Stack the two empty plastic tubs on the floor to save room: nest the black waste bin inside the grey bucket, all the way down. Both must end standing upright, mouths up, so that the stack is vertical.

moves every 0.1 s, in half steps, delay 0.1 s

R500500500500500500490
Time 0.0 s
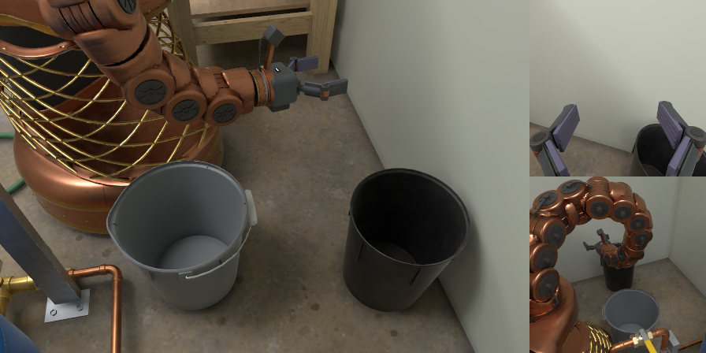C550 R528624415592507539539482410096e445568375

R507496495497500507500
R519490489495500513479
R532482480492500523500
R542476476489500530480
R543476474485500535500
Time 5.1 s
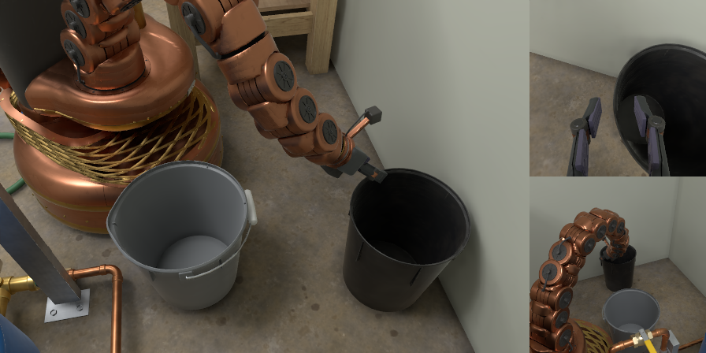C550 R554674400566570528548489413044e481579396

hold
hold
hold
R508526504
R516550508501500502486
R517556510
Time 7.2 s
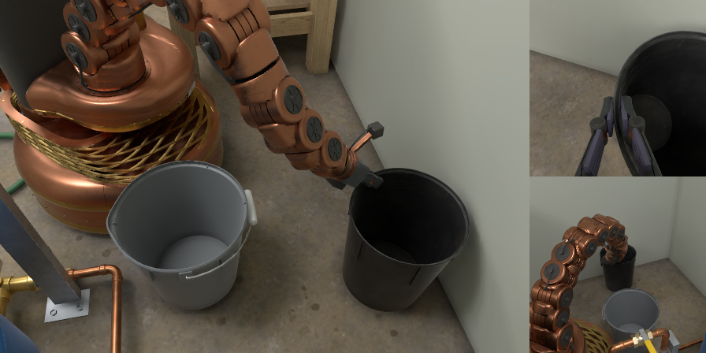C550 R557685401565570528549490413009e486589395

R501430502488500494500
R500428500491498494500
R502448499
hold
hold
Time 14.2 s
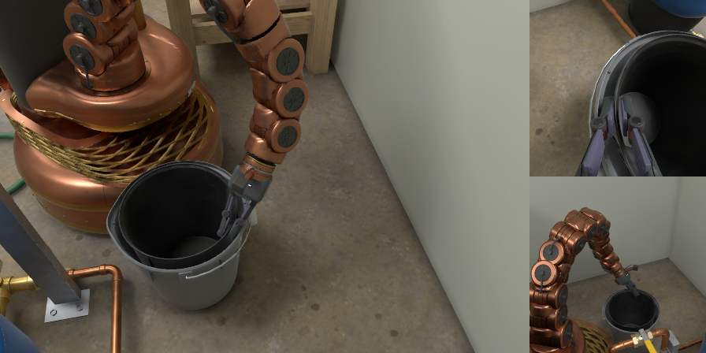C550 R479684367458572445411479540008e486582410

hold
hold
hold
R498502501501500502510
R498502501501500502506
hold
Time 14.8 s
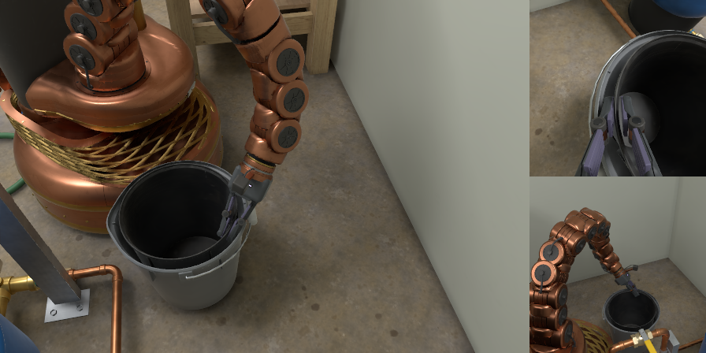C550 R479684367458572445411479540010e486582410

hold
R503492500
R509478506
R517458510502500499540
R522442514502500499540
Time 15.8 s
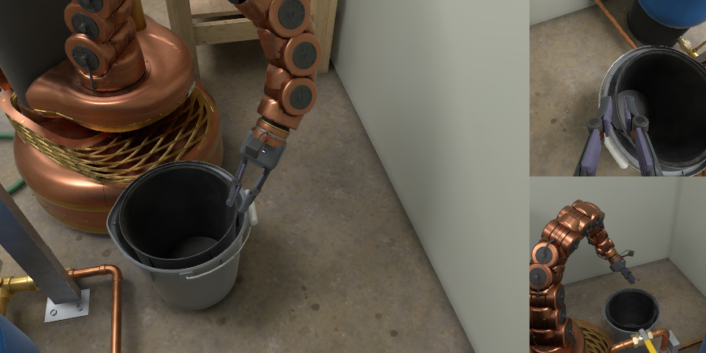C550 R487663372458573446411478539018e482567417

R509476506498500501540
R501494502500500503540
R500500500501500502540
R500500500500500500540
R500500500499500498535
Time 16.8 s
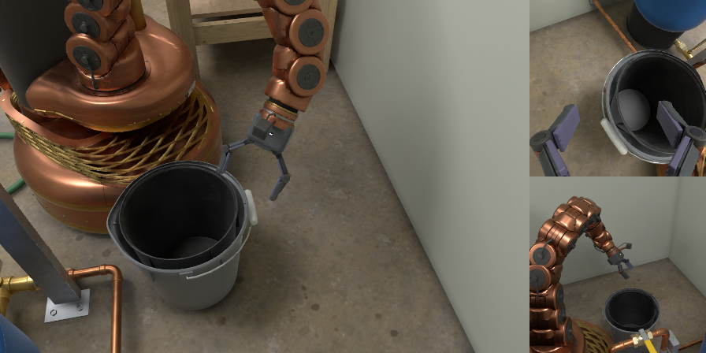C550 R489657374458573446411478540095e481563419

hold
hold
hold
hold
hold
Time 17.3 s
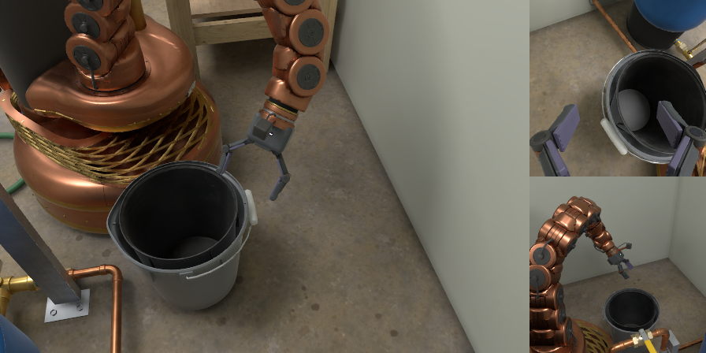C550 R489657374458573446411478540095e481563419

hold
hold
hold
hold
hold
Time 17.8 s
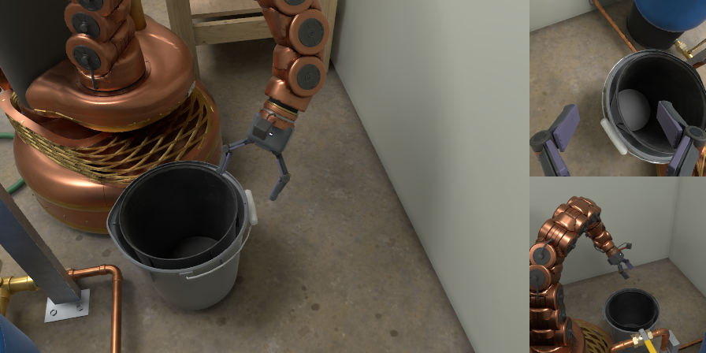C550 R489657374458573446411478540095e481563419

done
